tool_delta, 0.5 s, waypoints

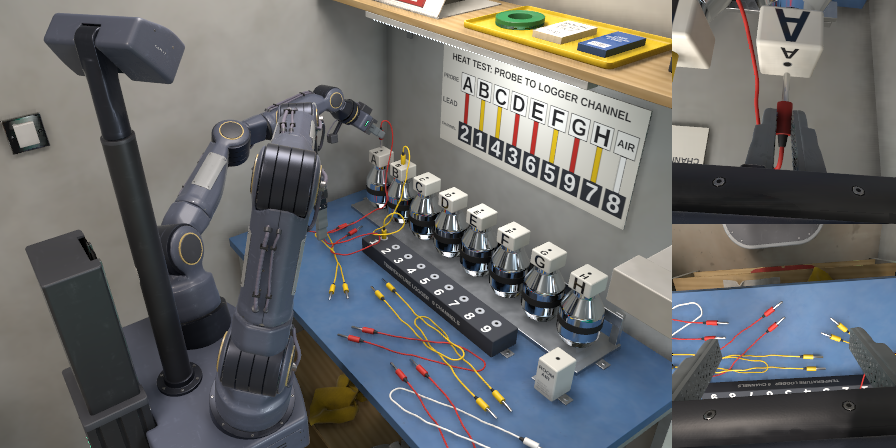R -95 684 1093, 0 100 0, -55 0 83, 110. L 88 762 1692, 63 66 40, -54 0 84, 12. Base. Camera 1030, -3 54 84, 100 5 0

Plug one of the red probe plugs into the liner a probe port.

R500500500500500500500 L507499508500500500488 B500500500
